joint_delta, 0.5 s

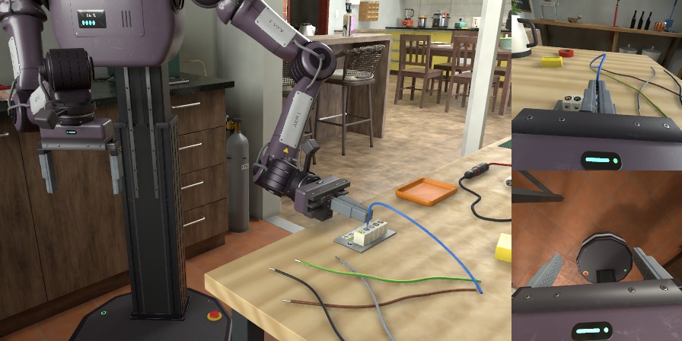R joints 18 -7 -39 95 14 -115 26, 442 37 921, 0 0 -100, 0 -100 0, 110. L joints -2 57 -57 84 79 -37 -124, 443 542 874, 70 71 -7, 71 -71 0, 3. Torso joints 776. Camera 1215 382 1222, -94 -4 -33, -4 100 0

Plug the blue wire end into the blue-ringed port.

R502499500499500499500500 L472466551477479536495497 T499
